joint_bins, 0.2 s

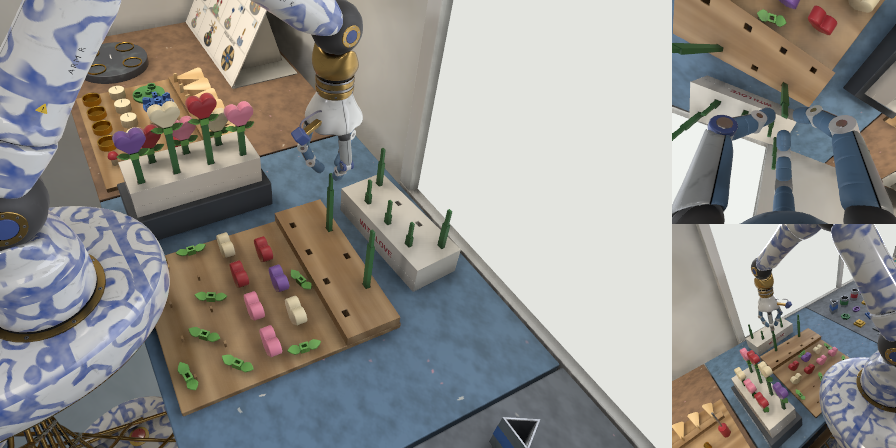R joints -2 31 1 98 -1 51 -80, 541 21 191, 0 0 -100, 12 99 0, 24, tips 0 -20 146, 18 10 146, -18 10 146. Torso joints 589. Base. Camera 131 -592 792, 40 58 -71, 84 -54 4

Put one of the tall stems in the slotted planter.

122 129 120 131 133 124 124 44 128 128 128 128 128 128 128 128 128 127 128 128 128
